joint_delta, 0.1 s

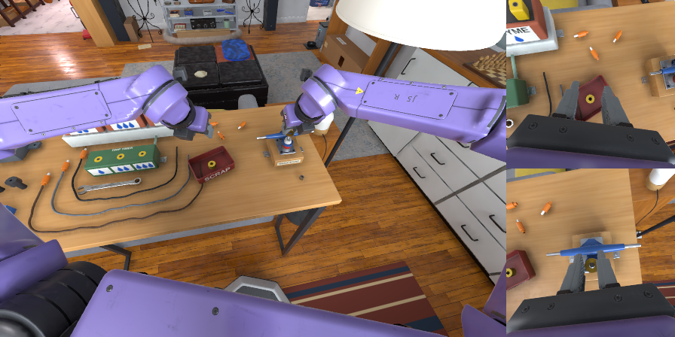R joints 121 28 68 99 76 69 29, 582 -4 122, 43 19 -88, 40 -92 0, 24. L joints 134 64 64 128 58 91 36, 499 242 144, 50 0 -86, -1 -100 0, 40. Torso joints 736. Base. Head 10 54. Camera 142 43 515, 57 8 -82, 17 -99 2

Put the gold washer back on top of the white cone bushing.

R500500500503498499504477 B500500500
